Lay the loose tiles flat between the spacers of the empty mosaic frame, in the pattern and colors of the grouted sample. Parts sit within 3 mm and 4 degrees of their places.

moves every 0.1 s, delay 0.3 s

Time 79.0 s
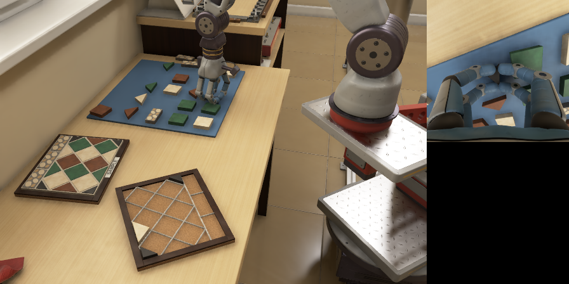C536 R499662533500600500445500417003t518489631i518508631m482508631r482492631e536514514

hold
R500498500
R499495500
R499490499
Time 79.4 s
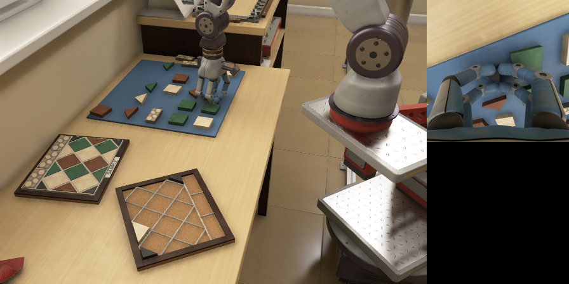C536 R499662533500600500445500417003t518489631i518508630m482508631r482492631e536514514

R499486497500499500500
R496482490500495500500
R491480481500490500500
R486484469500484500500
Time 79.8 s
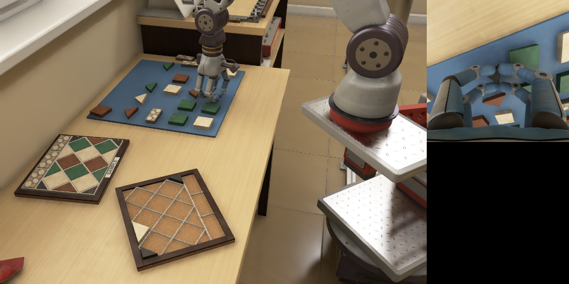C536 R499659533500600500445500417003t518489631i518508630m482508631r482492631e538513513

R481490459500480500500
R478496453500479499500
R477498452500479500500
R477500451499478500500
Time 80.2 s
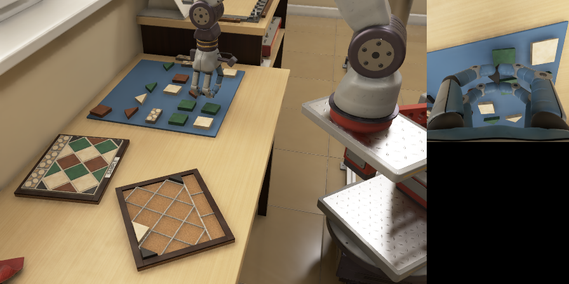C536 R494652523500600500461500408003t518489631i518508630m482508631r482492631e541509506

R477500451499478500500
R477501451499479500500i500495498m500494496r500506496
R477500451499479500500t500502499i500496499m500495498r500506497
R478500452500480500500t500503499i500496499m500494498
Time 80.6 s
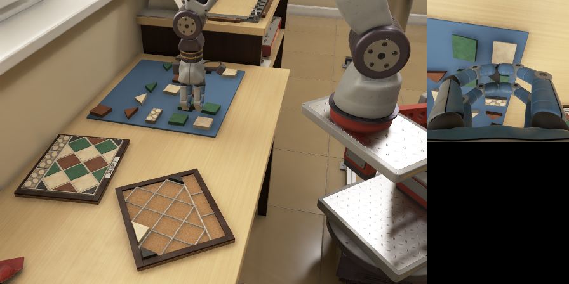C536 R484651502500600500492501400000t518491630i518507629m482507630r482494630e537509494

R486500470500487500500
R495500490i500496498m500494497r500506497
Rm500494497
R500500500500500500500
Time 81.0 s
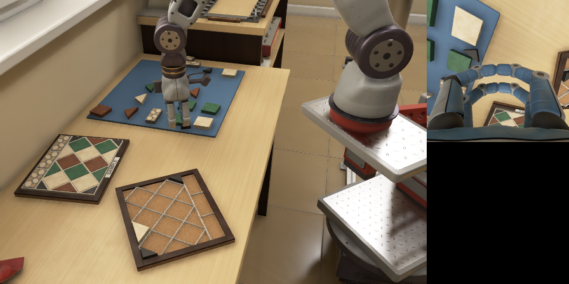C536 R474651481500600501522501402000t518492629i518504629m482506630r482494630e532512483

R500500505t500499499i500501499m500499498r500501498
R499500511t500489503i500514502m500512501r500488501
R499500515500503500500t500480502i500521502m500524501r500476501
R500500516500507500500t500479502i500525502m500525501r500475501
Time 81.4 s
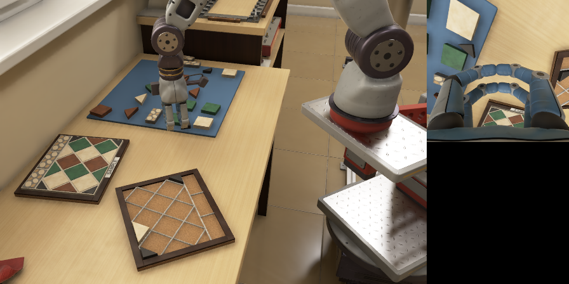C536 R474651481500600501524501403000t518492629i518504629m482506630r482494630e531513481

R500500517500509500500t500486501
R500500518500510500500
R500501517500511500500m500502500r500498500
R500502517500511501500
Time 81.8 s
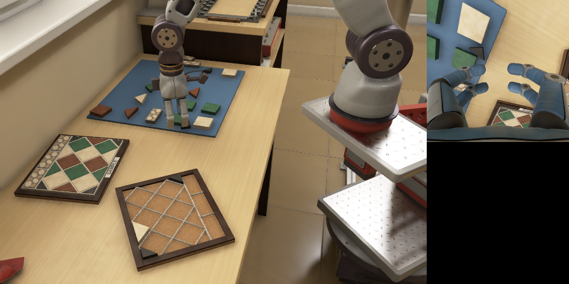C536 R474651487500600501517501402039t518471632i518526631m482528631r482472631e531513484

R500502517500511501500t501501499
R500502517500511500500t501501498
R500504516500511500500
R500505516500511500500t500500499
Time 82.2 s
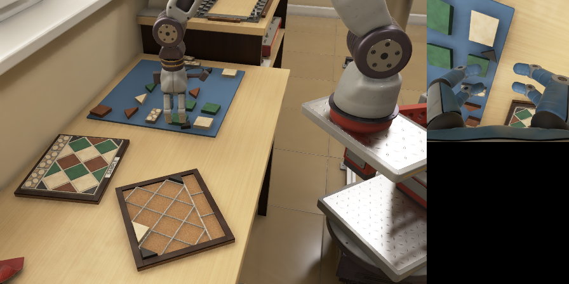C536 R474651495500600500501500400049t518467632i518532631m482532631r482468631e531513488

R500506515500511500500
R499509513500510500500
R499510510500508500500
R500509505500506500500
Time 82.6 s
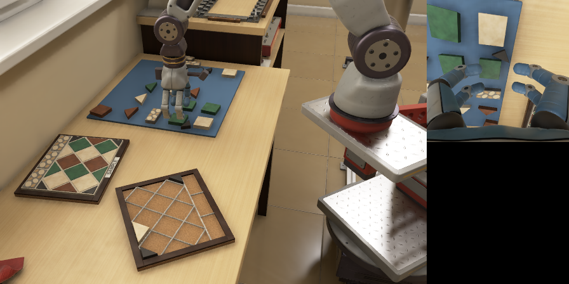C536 R474653502500600500485500401048t519468631i518532631m482532631r482468631e530514493

R500506502
hold
hold
hold
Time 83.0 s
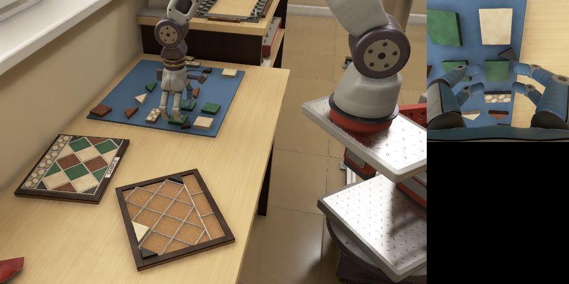C536 R474657505500600500474500403048t519468631i518532631m482532631r482468631e527517495

R500500500500501500500
hold
hold
R499502501
R498504501
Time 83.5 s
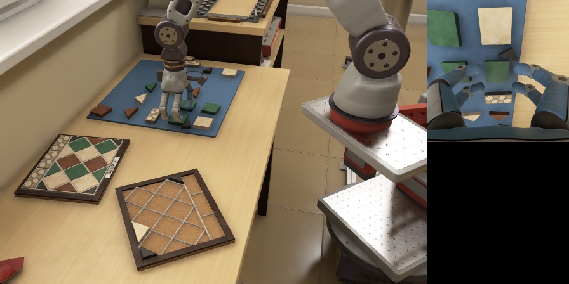C536 R474657505500600500473500404048t519468631i518532631m482532631r482468631e527517495

R497505501
R498505501
R499507501
R500508500
